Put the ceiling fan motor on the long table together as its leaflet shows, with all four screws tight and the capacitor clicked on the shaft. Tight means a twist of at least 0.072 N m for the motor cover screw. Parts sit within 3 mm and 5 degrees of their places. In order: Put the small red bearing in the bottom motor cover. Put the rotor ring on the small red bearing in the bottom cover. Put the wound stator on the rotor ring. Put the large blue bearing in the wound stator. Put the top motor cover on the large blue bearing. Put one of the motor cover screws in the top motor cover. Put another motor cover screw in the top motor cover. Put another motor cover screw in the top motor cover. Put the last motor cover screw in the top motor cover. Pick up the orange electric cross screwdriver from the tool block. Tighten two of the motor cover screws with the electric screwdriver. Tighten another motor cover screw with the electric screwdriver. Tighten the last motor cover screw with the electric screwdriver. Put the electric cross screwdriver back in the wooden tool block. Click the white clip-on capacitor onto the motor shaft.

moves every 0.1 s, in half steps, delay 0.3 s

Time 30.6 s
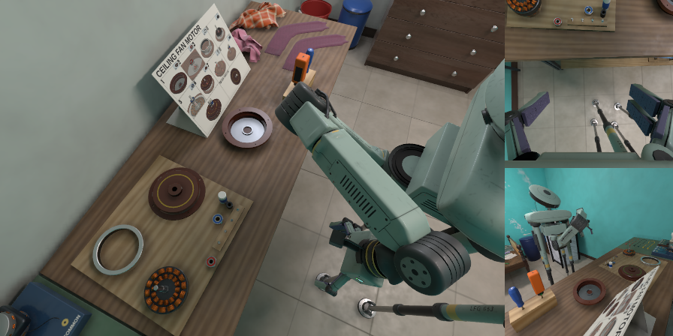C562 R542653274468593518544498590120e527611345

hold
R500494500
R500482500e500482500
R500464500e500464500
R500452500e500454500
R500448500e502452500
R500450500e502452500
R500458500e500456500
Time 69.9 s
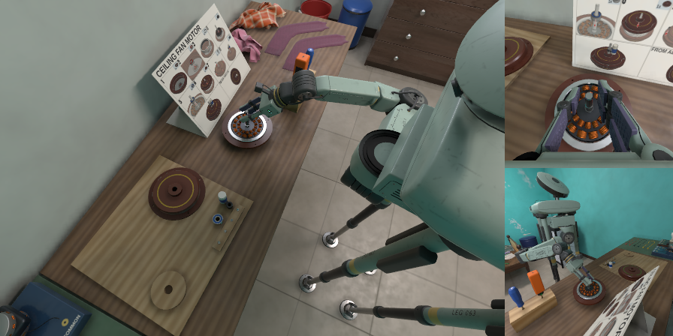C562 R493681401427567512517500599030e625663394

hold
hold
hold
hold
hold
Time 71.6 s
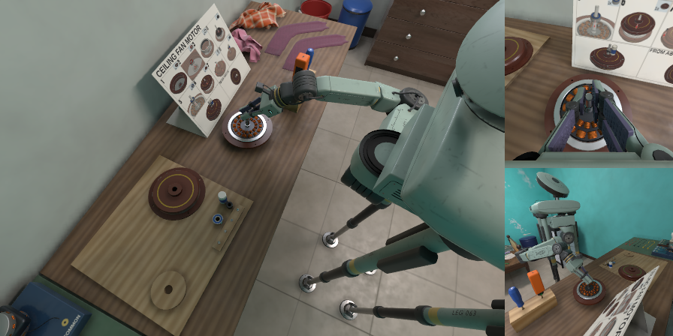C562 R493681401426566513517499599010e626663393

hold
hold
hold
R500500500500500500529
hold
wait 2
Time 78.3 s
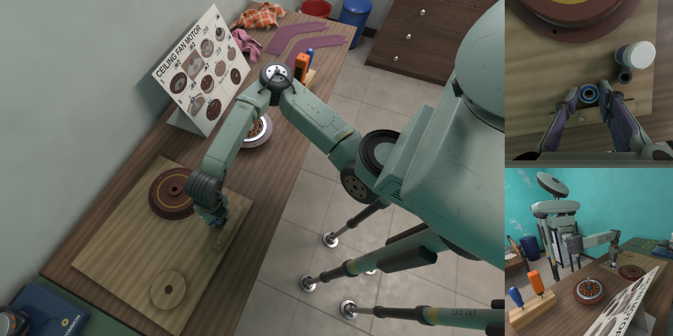C562 R471700311500600500564500577034e515634389

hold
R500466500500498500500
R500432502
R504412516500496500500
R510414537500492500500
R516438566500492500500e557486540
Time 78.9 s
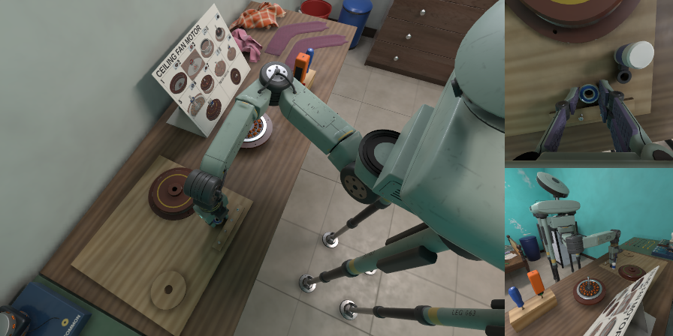C562 R470697311500600500563500577033e515633389

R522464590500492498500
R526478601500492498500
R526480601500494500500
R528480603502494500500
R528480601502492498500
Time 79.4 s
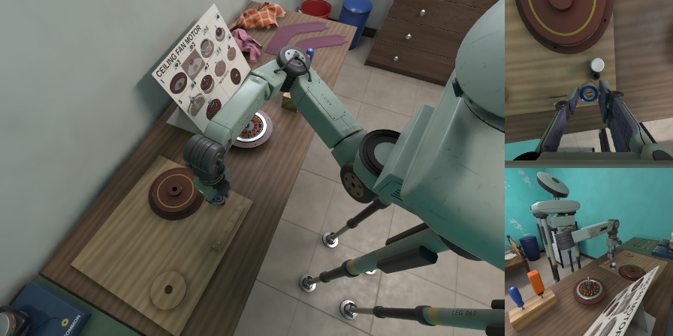C562 R474679324499600500559501581033e527626397

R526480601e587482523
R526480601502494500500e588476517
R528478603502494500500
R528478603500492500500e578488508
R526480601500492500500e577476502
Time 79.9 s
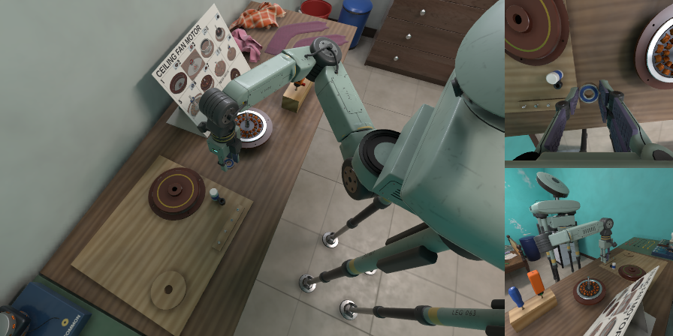C562 R481673354500600500553500585033e556625408

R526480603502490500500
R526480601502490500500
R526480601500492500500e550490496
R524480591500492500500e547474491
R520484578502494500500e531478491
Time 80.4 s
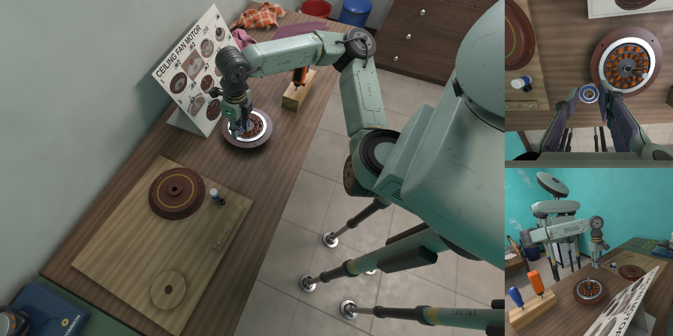C562 R488668378500600499547501588033e572623409

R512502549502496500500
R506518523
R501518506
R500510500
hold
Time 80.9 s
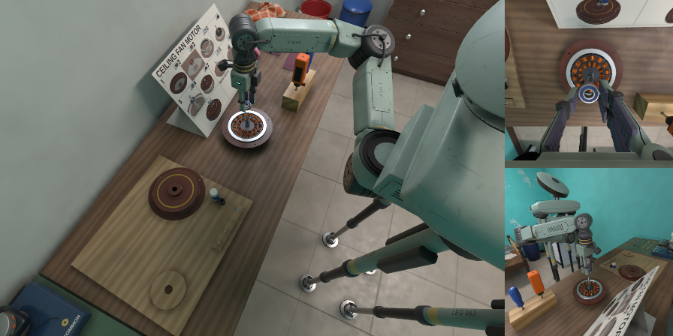C562 R494665401500600499541501591033e583621408

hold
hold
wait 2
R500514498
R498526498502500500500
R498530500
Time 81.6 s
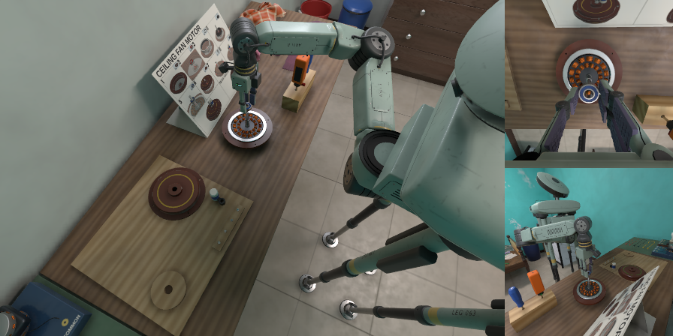C562 R494667401500600500541500591033e583622408

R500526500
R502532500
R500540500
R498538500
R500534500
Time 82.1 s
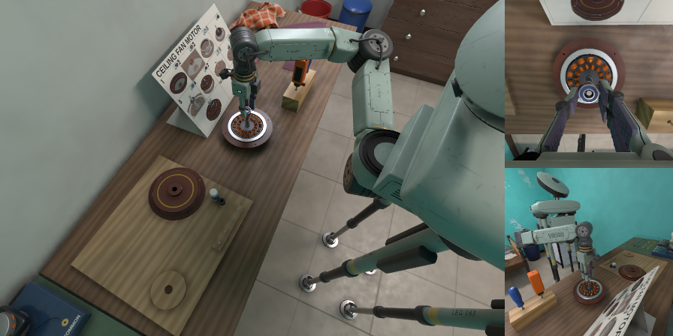C562 R494673401500600501541500591033e583624409

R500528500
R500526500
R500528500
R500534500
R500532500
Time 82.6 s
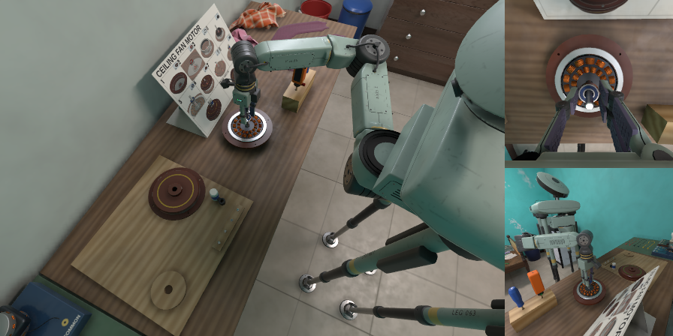C562 R494683401500600500541500591033e583629410

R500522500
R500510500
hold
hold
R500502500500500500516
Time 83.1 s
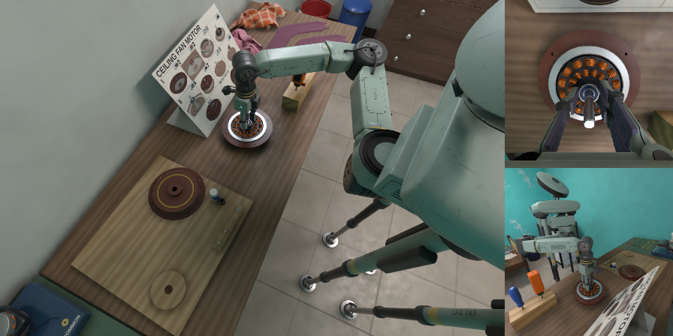C562 R494690401500600501541500591033e584632410

hold
hold
hold
hold
hold
hold
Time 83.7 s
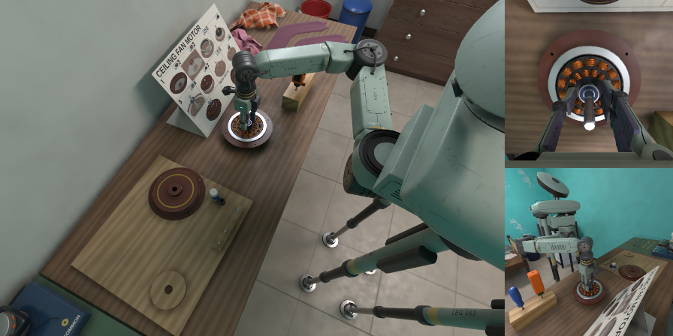C562 R494690401500600501541500591045e584632410

hold
R500466500500500500512
R500432500
R500406500
R496400499503500506500
R476420490509500517500
R456456478512500526500
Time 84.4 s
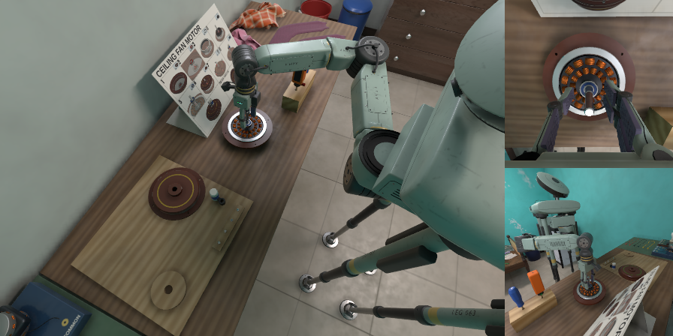C562 R494683401500600501541500591053e584628410

R437484469515500534500e494510503
R428504465516500536500
R428512465515500534500
R427512463515500534500
R427510461516500536500
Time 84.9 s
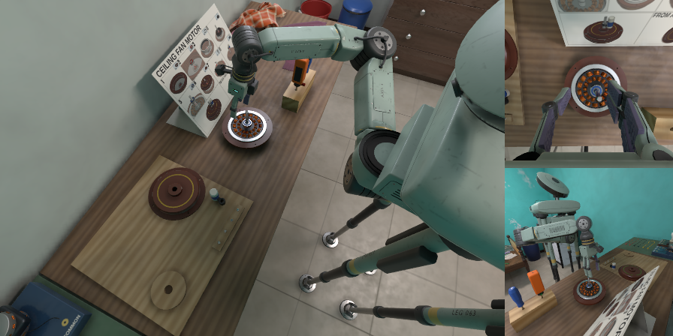C562 R485666397482598509541499591062e584622408

R429510458516500538500
R432510454516498536500
R429512444515498534500
R429514434
R432516428500500502500
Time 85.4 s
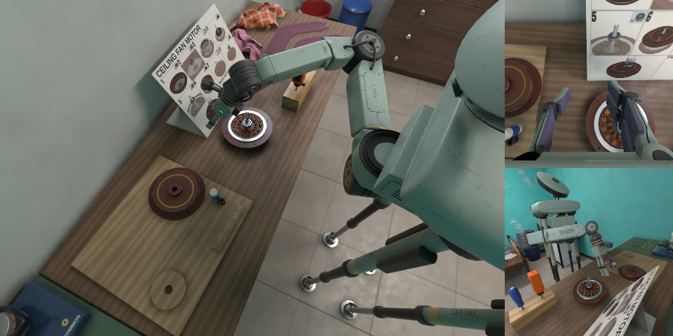C562 R464669386450583524542499591062e575626410

R440516428492500485500
R451516429486500472500
R461512431485500466500
R467512432485500466500
R471512432485500466500
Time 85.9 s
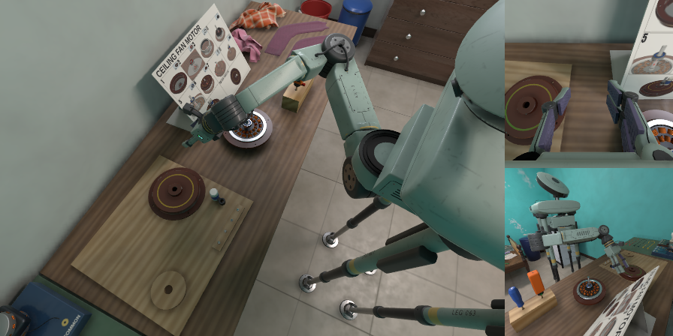C562 R447673368447581525542499591062e549625406

R471512430483500466500
R471512428483500466500
R473512427485500468500
R473516431485500470500
R477522445488500474500
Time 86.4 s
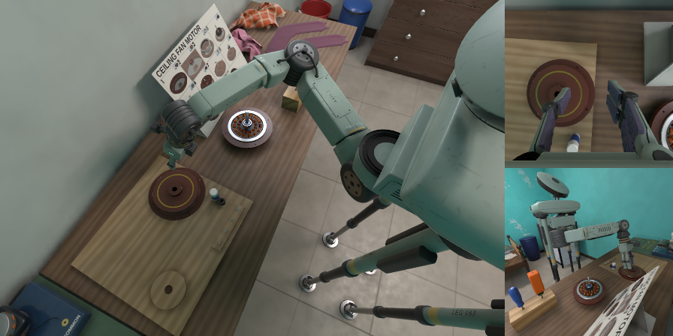C562 R439676351473595513542499591062e529624397

R487530468491500481500
R496534486495500491500
R500524500
R500512502
hold
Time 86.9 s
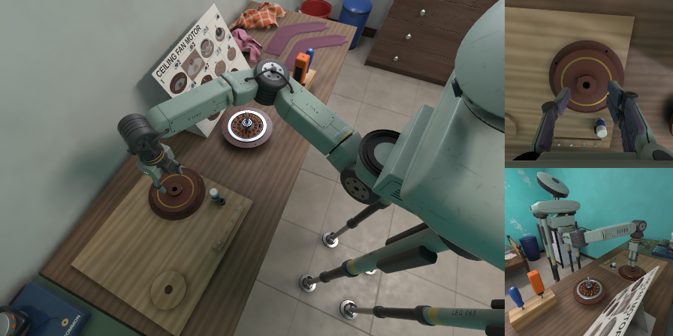C562 R433682335500600501542500591062e510629383

hold
hold
R502514498
R501528494500498500500
R501536494
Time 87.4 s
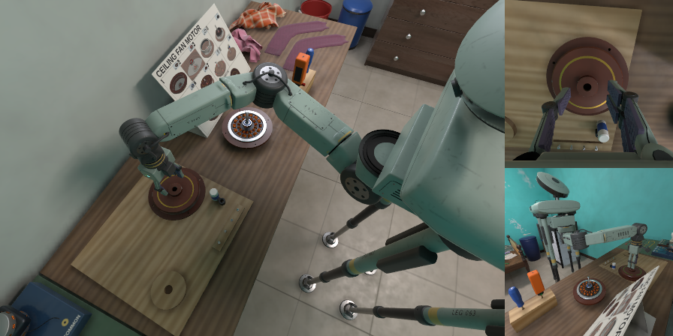C562 R433685336500600500542500591062e510630383

R500532498
R500530500
R500524500
R500514500
hold
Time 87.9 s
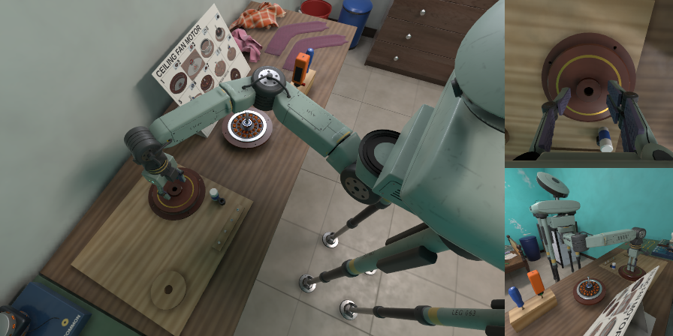C562 R433692335500600500541500591062e509633384

hold
hold
R500500500500500500468
hold
hold
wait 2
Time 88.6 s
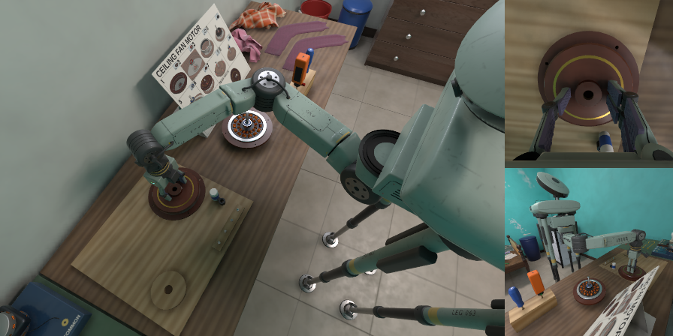C562 R433694335500600500541500591061e509634384

hold
hold
hold
hold
hold
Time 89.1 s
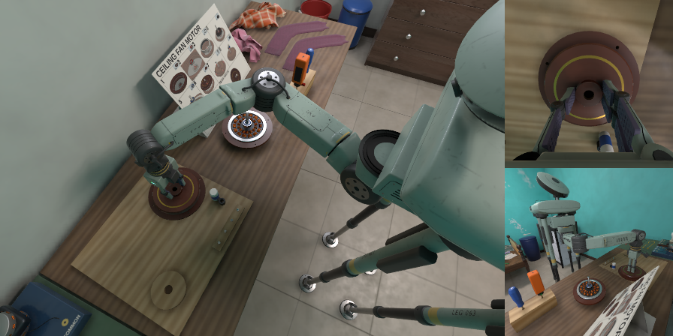C562 R433694335500600500541500591045e509634384

R502470502500502500500
R507440505500504500500
R530428522500506500500e527470520
R555432542500508500500e551474541
R571444554500508500500
R574450557500508498500
R575454555500508498500
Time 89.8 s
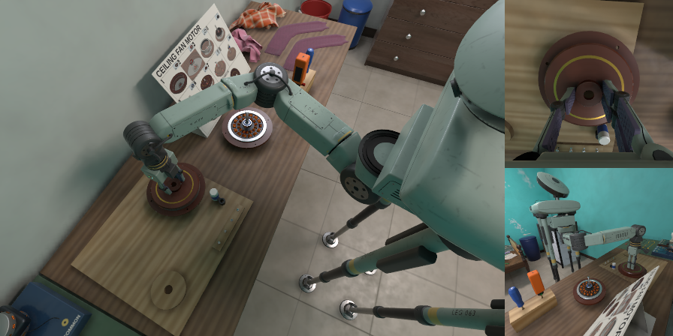C562 R436685337500600500543500590045e512630385

R574454557500508498500
R576452559500508500500
R576452557500510500500
R576452557500510498500
R573454555500510498500
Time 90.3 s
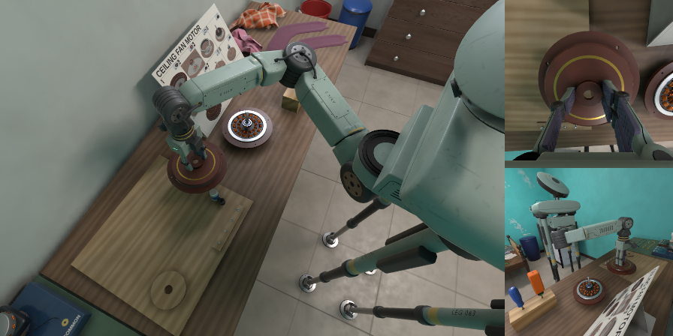C562 R455673352500600500550500587045e532624398

R569458552500510498500e574492519
R557466544500508500500
R537484529e546492507
R518502513500502498500e527490502
R505508503e510484496
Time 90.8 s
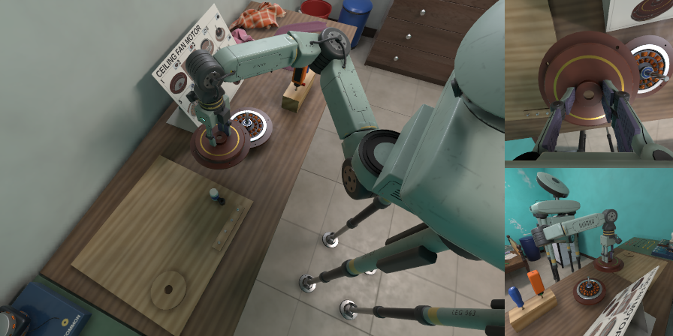C562 R474661366500600500558500582045e554620406

R500504500e507480495
Re508486497
hold
hold
hold
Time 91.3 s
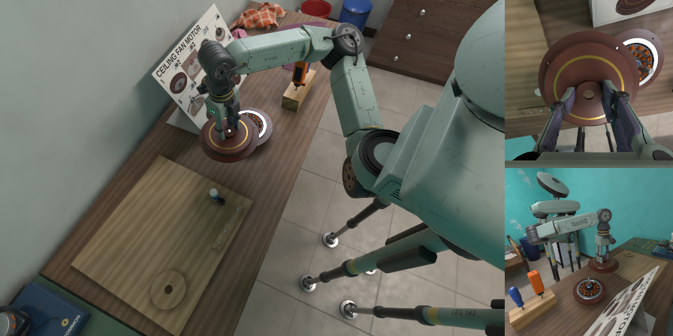C562 R480661370501600500560500580045e561617406

hold
R512498526
R525498557
R537496581
R540496587
R542496591
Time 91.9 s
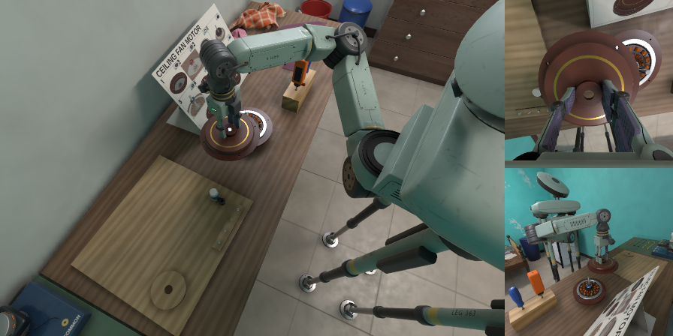C562 R481661374501600500559500580045e562617406

R540500587e559498499
R531514570e550488494
R521532547e534498497
R510544523e519516503
R503550508e507520505
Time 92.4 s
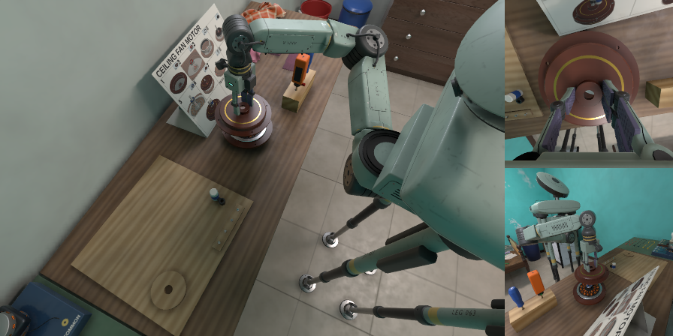C562 R491662397500600499559500580045e578620408

R500548498
R502544498
R500542500
R500542500
R500536498
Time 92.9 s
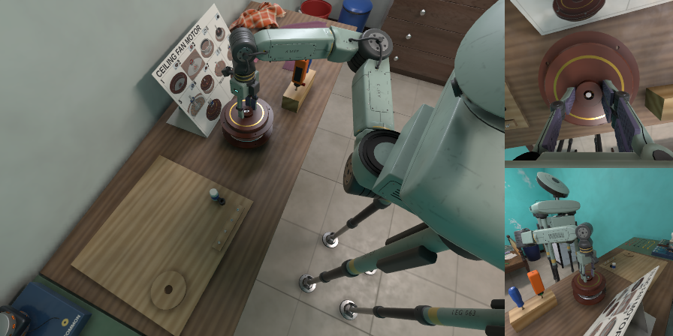C562 R493675401500600500559500580045e583623409

R502526498
R502518500
R500514500
R500512500
R500512500
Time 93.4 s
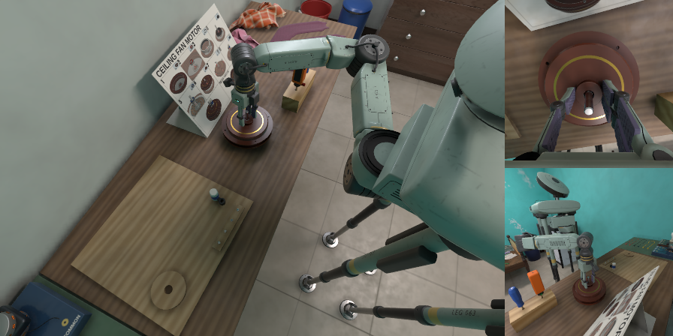C562 R493685401500600500560500580045e583628410

R500506500
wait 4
R500496500
R500494500
hold
R500494500500498500500
R500494500
hold
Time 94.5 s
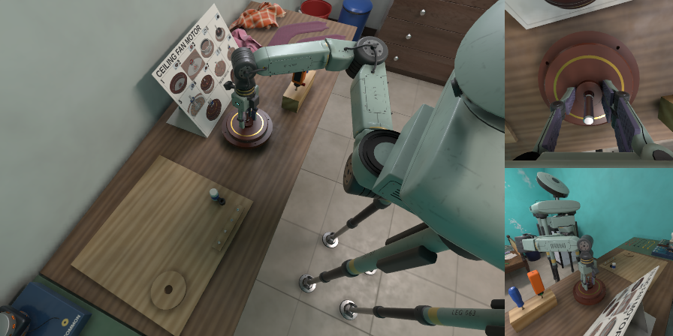C562 R493688401501600500559500580045e583630410

R500500500
R500502500
R500502500
hold
hold
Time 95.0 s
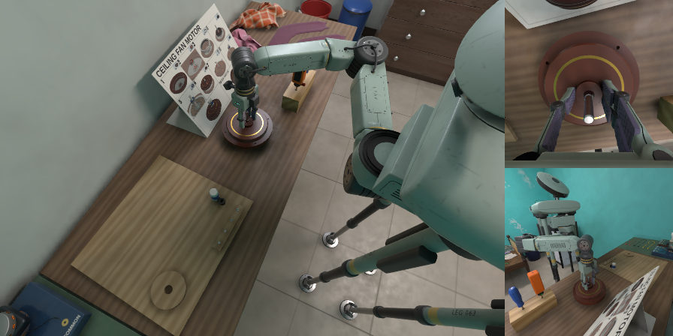C562 R493688401501600500559500581045e583630410

hold
hold
R500496500
hold
hold
hold
R500500500500500500515
R500500500500500500511
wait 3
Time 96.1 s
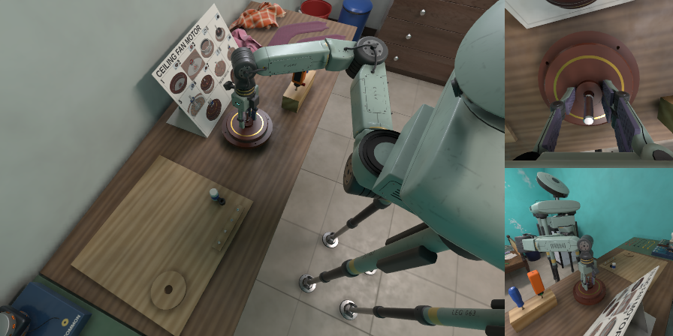C562 R493688401501600500559500581046e583630410

hold
R500470500
R500436500500500502500
R500410500
R500398498503498506500
R493398493506498513500
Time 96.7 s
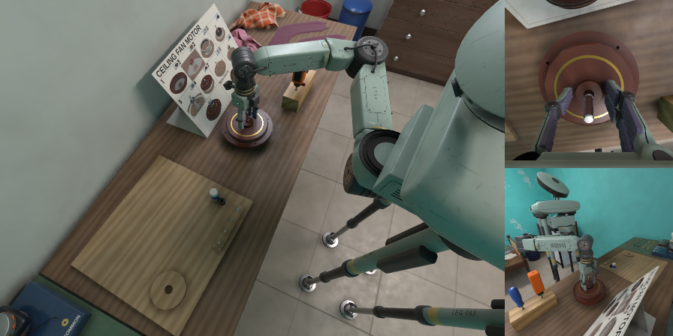C562 R493684401500600500559500581056e583627409

R483408484508496523500
R463446457511496529500
R443490432511494533500
R431516422511494533500e479516507
R429524418511496533500
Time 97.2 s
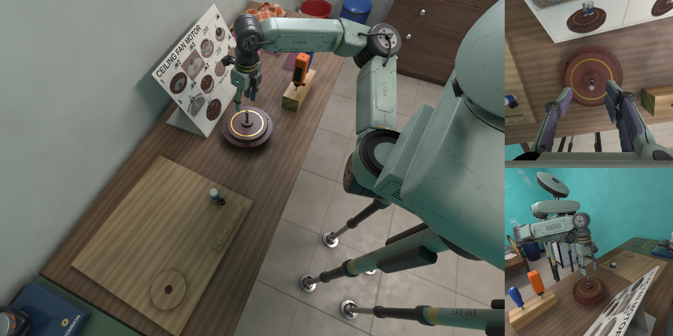C562 R491659399487599505557504582056e586617406

R428526416509496535500
R430526414509494535500
R434526413507494535500
R439528408507494535500
R451526404507494533500e438518504
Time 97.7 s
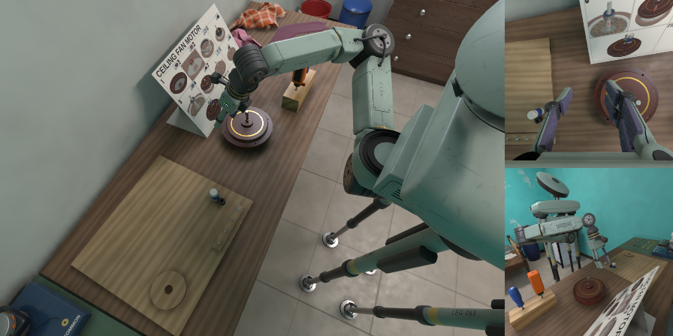C562 R473663378459590514551511585056e578620408

R459528395507494531500
R474530395502496516500
R485532391499496496500
R500530393497496480500
R510530393496496472500
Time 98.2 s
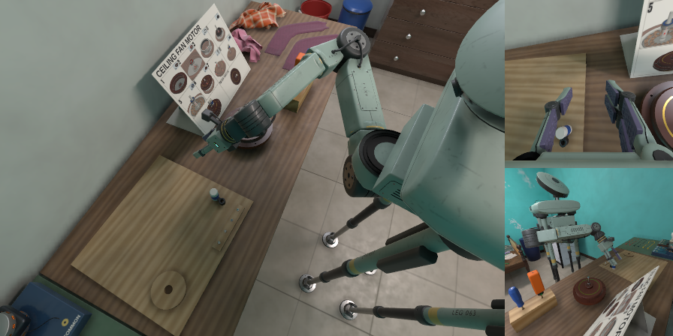C562 R460669355436575517544517588056e564622408

R522528395495496470500
R530528396495496468500
R537528399495496468500
R539528399495496468500
R539526399495496468500
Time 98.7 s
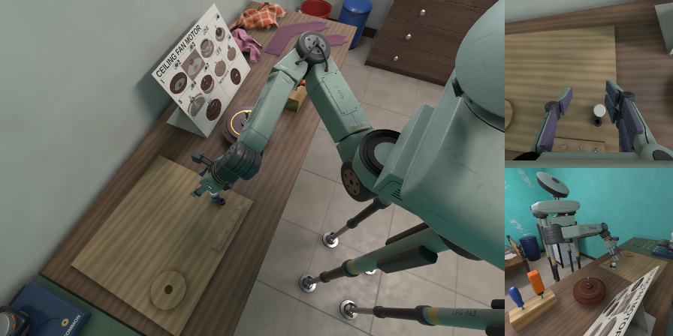C562 R462678324450586513543512589056e530618395

R540526403497496470500
R535530414496496474500
R529532429497496478500
R516536459498498486500
R506534487
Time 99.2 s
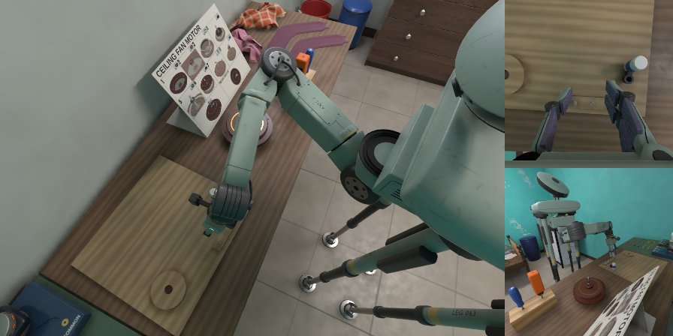C562 R471685300474596509543503590056e512618381

R502524500498500498500
R500510502
hold
hold
hold
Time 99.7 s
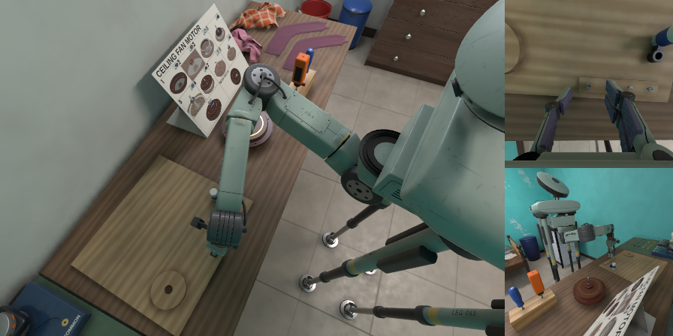C562 R475693290484598507541500591056e504623374

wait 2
R498508500500500500460
R498514500
R498514500
R500510500
R500508500
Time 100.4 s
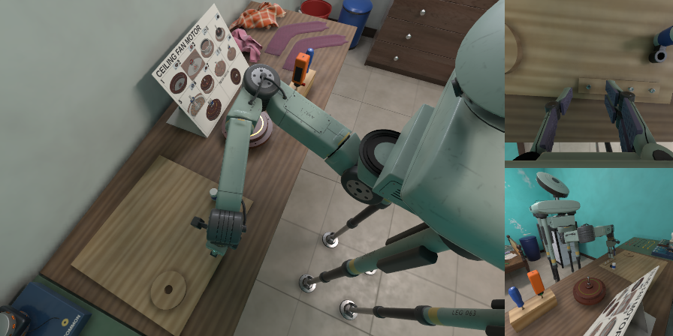C562 R475695290484598507541500591050e503624374

R500508500
R500508500
R500508500
hold
hold
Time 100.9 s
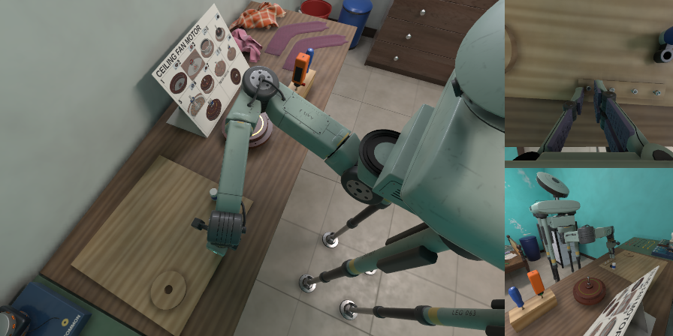C562 R475697290484598507541500591016e503625374

hold
R500500500500500500484
hold
hold
hold
hold
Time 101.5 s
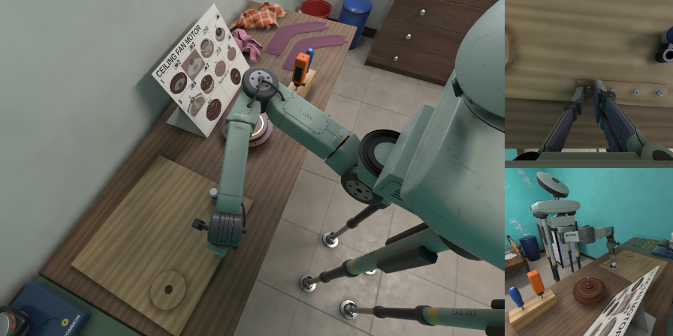C562 R475698290484598507541500591015e503625374

hold
hold
hold
R500464500
R501428504500498500500
R503414522500496500500
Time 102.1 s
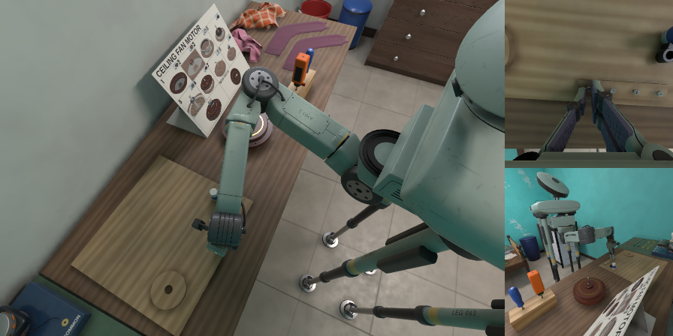C562 R475698290484598507541500591008e503625374

R505420546500494500500
R510448577500492502500
R512478601502494502500
R513492611500494500500
R514494613500494500500e597528578
